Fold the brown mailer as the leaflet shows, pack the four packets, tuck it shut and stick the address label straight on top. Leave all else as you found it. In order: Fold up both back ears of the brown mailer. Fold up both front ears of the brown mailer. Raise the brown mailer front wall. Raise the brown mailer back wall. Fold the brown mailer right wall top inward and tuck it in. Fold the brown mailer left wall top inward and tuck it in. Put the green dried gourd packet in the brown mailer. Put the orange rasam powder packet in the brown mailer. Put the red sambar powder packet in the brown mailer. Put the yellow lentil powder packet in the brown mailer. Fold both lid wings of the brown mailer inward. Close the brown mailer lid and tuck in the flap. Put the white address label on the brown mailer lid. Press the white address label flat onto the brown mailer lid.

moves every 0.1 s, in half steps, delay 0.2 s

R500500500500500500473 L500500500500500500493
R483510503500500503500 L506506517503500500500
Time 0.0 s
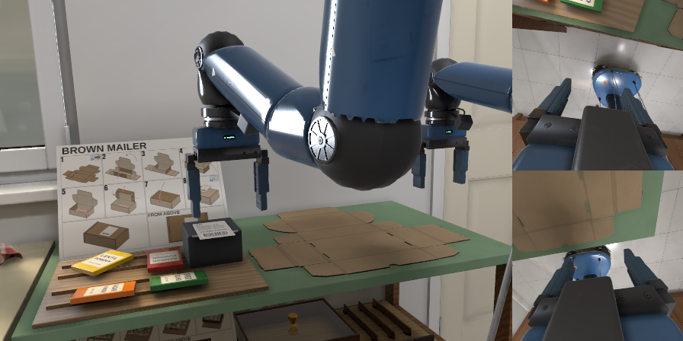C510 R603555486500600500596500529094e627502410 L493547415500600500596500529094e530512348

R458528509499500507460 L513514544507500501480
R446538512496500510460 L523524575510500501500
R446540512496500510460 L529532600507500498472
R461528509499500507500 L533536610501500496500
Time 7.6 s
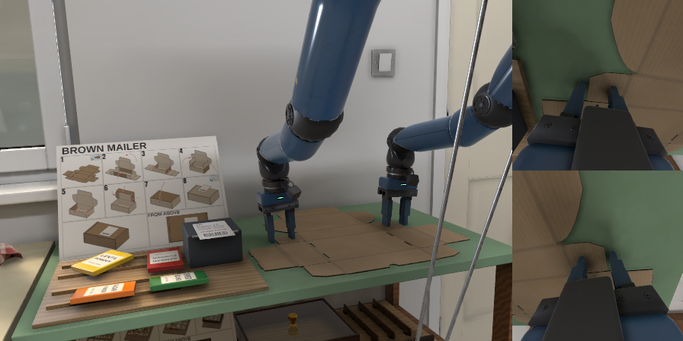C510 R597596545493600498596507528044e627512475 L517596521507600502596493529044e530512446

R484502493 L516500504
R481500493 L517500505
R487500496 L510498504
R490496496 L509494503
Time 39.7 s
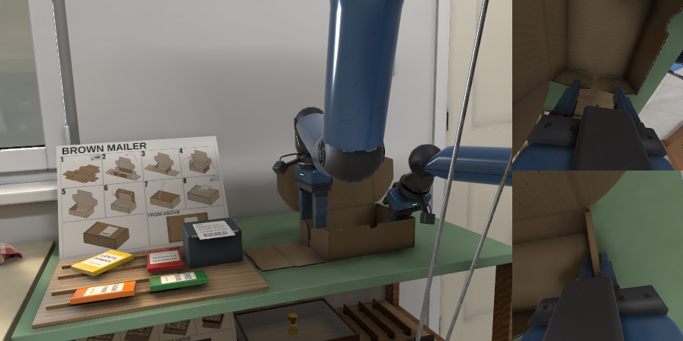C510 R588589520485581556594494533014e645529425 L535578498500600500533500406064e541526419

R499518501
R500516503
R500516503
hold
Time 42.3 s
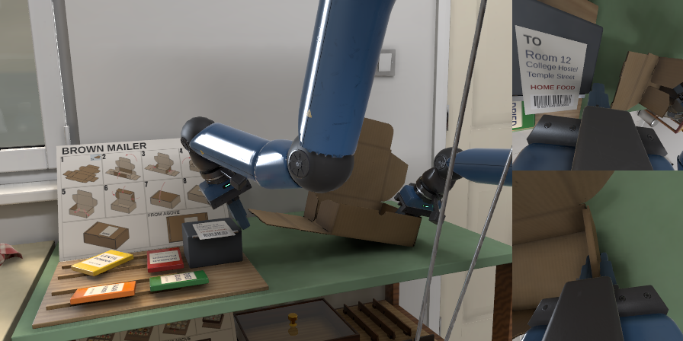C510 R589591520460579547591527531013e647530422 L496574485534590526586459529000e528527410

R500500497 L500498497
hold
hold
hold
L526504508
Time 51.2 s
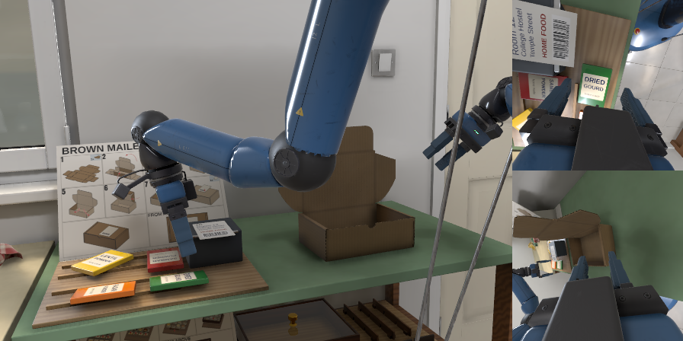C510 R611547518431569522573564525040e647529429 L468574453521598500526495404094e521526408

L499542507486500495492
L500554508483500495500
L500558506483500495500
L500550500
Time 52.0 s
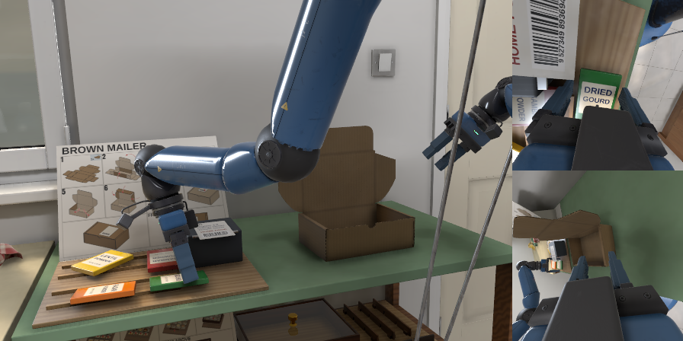C510 R611547518431569522573564525040e647529429 L468591454525596487526480405086e517523413

L500500500500500500482
hold
hold
hold
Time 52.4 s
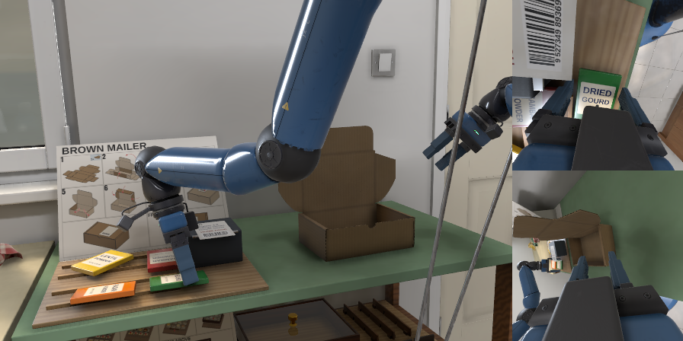C510 R611547518431569522573564525040e647529429 L468591454525596487526480405079e517523413

hold
hold
L500498500500500500493
L500498500500500500504
hold
L500500500
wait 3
L500474500510498507500
L500446500520496514500
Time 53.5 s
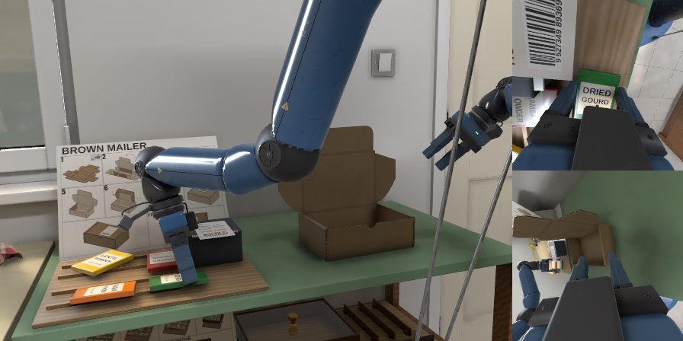C510 R611547518431569522573564525040e647529429 L468591454525596487526480405074e516523413

L503418500527496518500
L506400503530494518500
L522400518529480514500
L540416539526462508500
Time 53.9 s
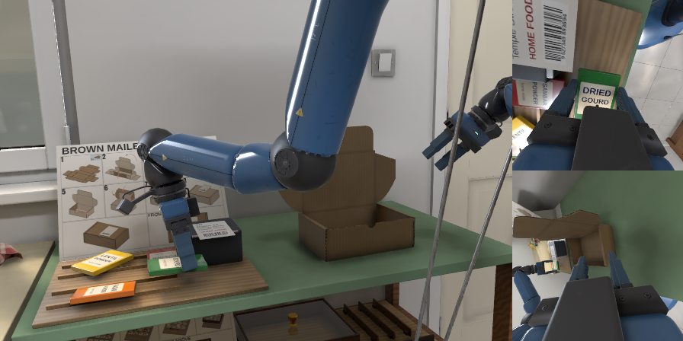C510 R611547518431569522573564525040e647529429 L468577454515599503529499404074e526527405

L558454556518448501500
L568486562513438493500
L572500567511432488500
L572502567508432489500
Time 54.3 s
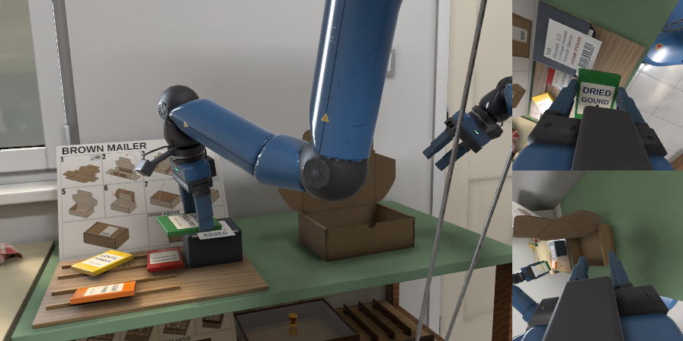C510 R611547518431569522573564525040e647529429 L478563463505597522557515419074e535529400

L575504567507432487500
L579504568507432487500
L586506566505438489500
L593506568504446490500
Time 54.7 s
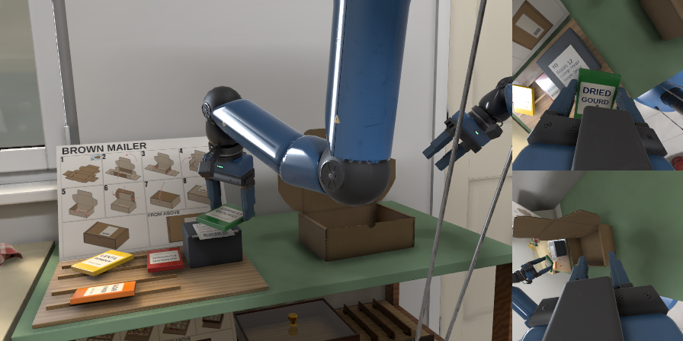C510 R611547518431569522573564525040e647529429 L494564477500596529591512459074e540529398

L597508563503454491500
L600508560501462493500
L601508556498470493500
L604508553498476493500
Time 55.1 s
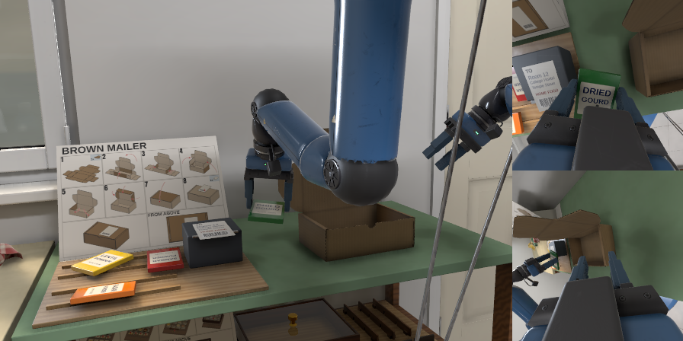C510 R611547518431569522573564525040e647529429 L512565489495595530600508494074e541529399

L606510552500478494500
L604510553500478494500
L603508552498480493500
L601508551497482494500
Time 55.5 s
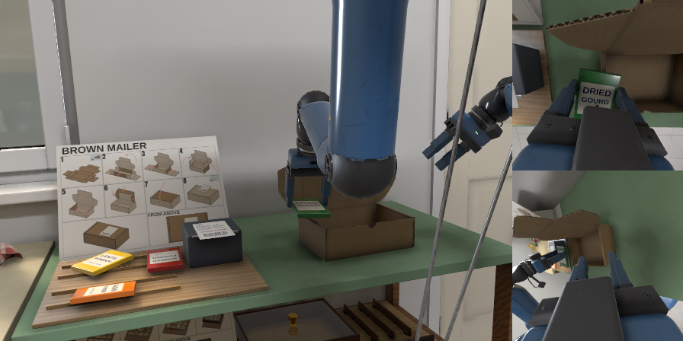C510 R611547518431570522573564525040e647529429 L534567501492596528599504515074e542528407

L587508542499484496500
L568504533499486496500
L539502518
hold
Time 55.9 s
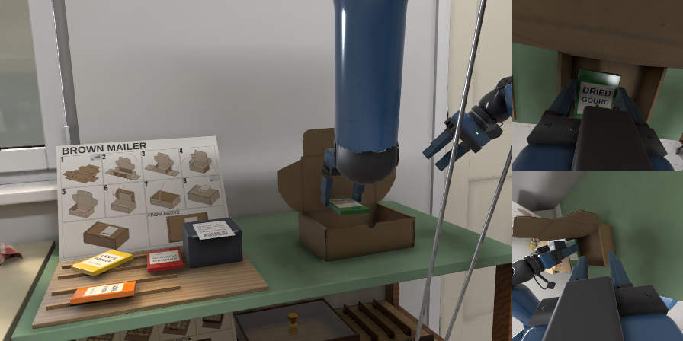C510 R611548518431569522573564525040e647529429 L557569512491597525595501530074e548525421

hold
hold
hold
hold
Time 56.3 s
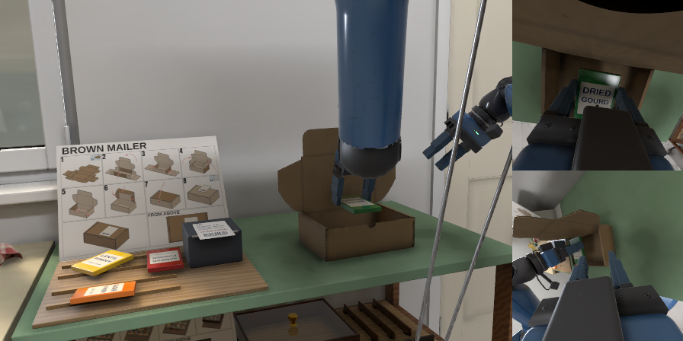C510 R611547518431569522573564525040e647529429 L560570513492597524595500532074e549525422

L500528503496500499500
L499558504494502497500
L497578503494502497500
L499586501496502499500
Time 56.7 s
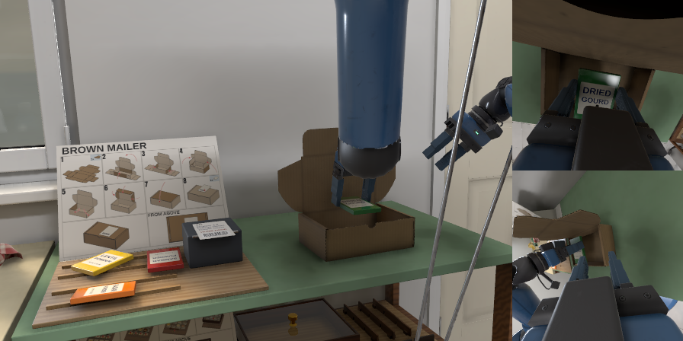C510 R611547518431569522573564525040e647529429 L560574514493597522595500532074e549524423

L499576501
L500556500499500499516
L500530497
L500508500
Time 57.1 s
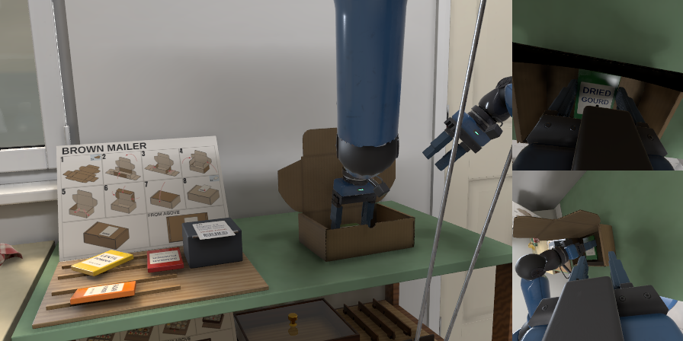C510 R611547518431569522573564525040e647529429 L560590514494598520595500530074e549524425

L500500500
hold
hold
hold
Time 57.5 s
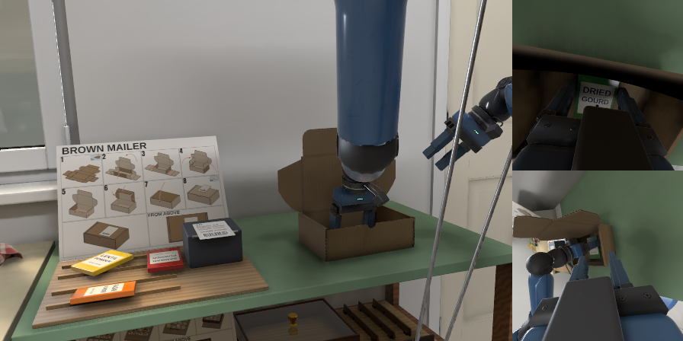C510 R611547518431569522573564525040e647529429 L560594514494598519595500531090e549523425

hold
L500470500
L500436500501500501504
L497408497
L486394492
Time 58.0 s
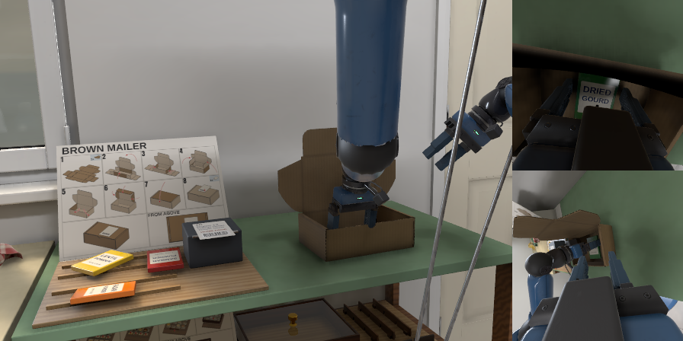C510 R611548518431569522573564525040e647529429 L560591514494598519595500531090e549524425

L456406480
L424432466500500500500
L400464454501500501500
L390486447501500501500
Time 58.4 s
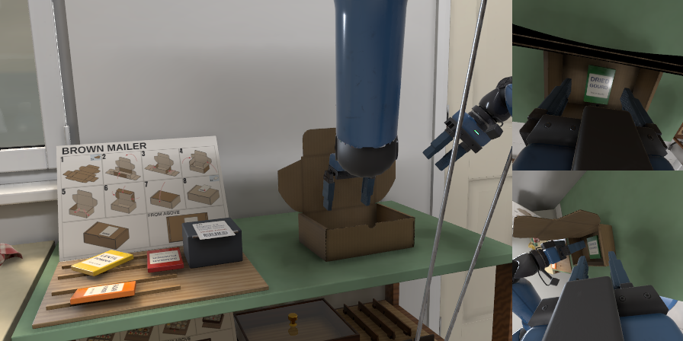C510 R611547518431569522573564525040e647529429 L556570512494598520595500531094e547525422

L386496445501500501500
L387498447503498503500
L389498445503496503500
L387498444500492503500
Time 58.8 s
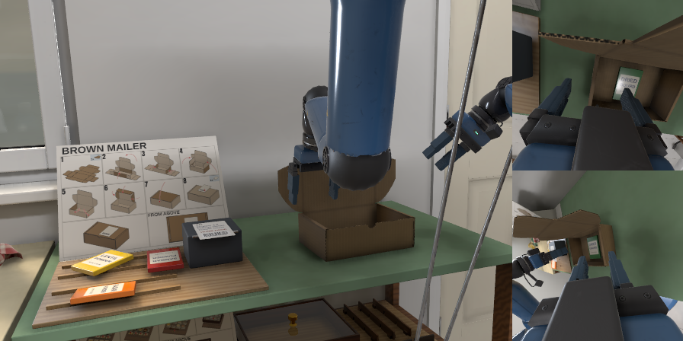C510 R611547518431569522573564525040e647529429 L533565502494597522595499530094e542528412

L387500441499482504500
L387502438497472503500
L389504434496462504500
L388504431494452506500
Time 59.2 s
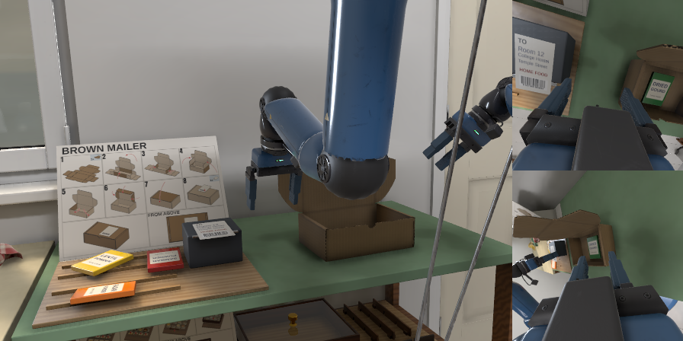C510 R611547518431569522573564525040e647529429 L505565489490597522592500539094e538529404

L391506428492444506500
L391508426490436504500
L393508424490432504500
L394508423489430506500
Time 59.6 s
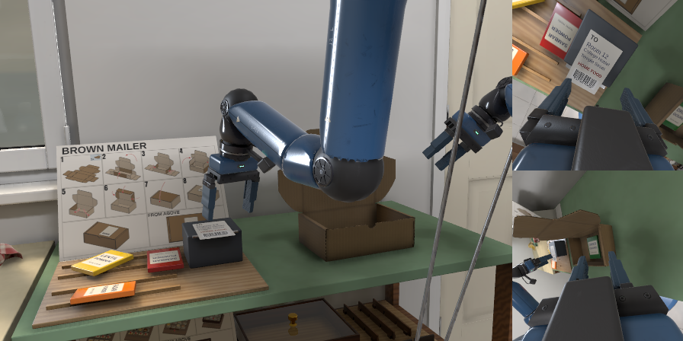C510 R611547518431569522573564525040e647529429 L484566476482597514575504566094e537529403

L395508424489430506500
L397510423489430506500
L398516424489430506500
L405522428490434504500
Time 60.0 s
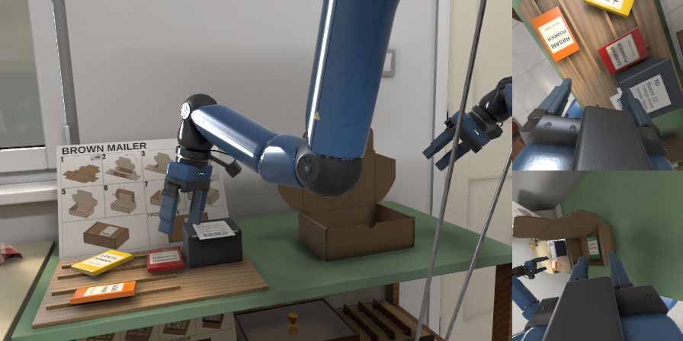C510 R611547518431569522573564525040e647529429 L458568458476597494527513596094e527527408

L421526441493446504500
L443526456494460506500
L468516475496478504500
hold
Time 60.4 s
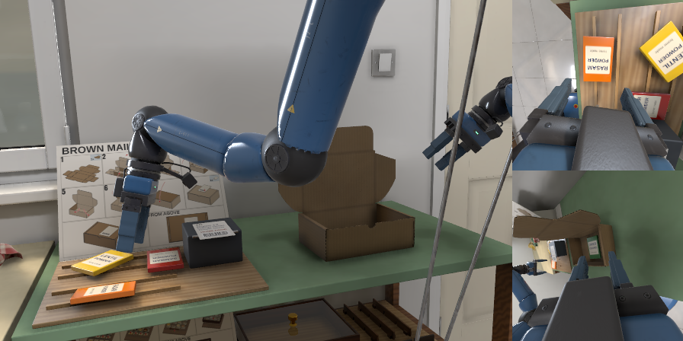C510 R611547518431569522573564525040e647529429 L441572446480596479487518597094e517524411

hold
hold
hold
hold
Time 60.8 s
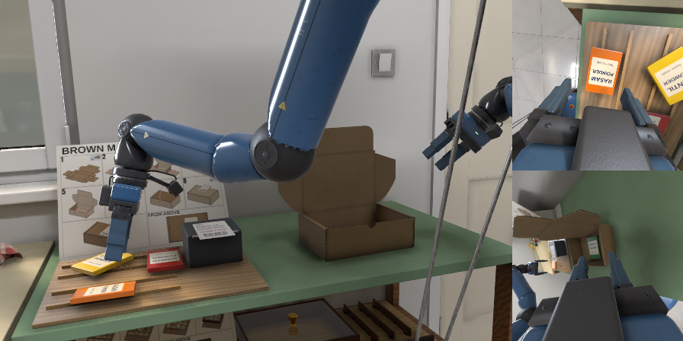C510 R611547518431569522573564525040e647529429 L437574443480595476477519595094e515523412

hold
hold
hold
L499524501500500500492
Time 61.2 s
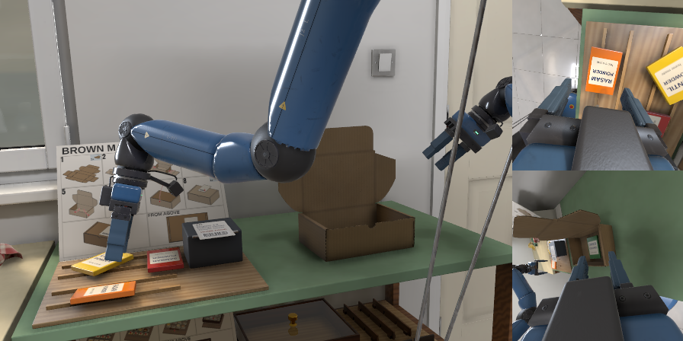C510 R611547518431569522573564525040e647529429 L437574443480595476477520595094e515523412

L496548504501500501489
L497556503
L500554497
L500548494
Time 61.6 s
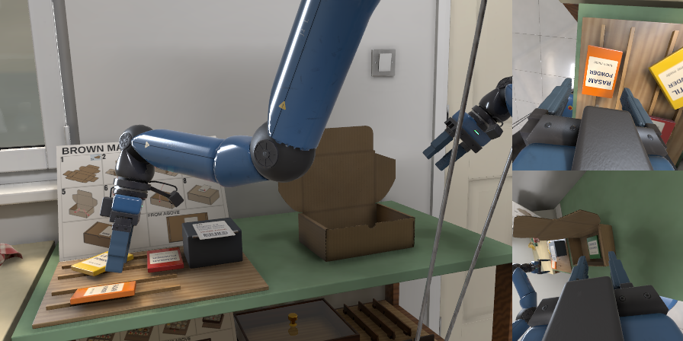C510 R611547518431569522573564525040e647529429 L436581443479595476477519595086e514523412

L501538493
L501520496
L503514494500500500486
hold
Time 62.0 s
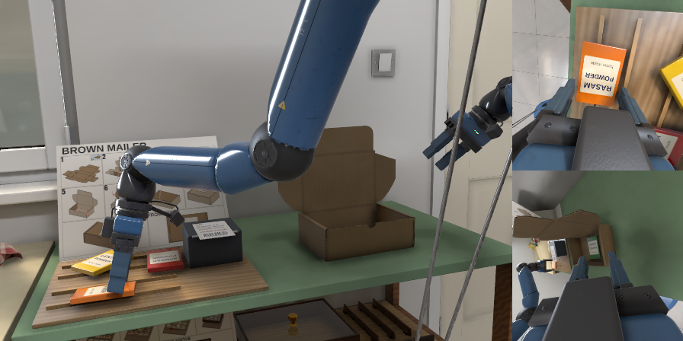C510 R612547518431569522573564525040e647529429 L436589443478595477477518596082e514523412

hold
L503512497
hold
hold
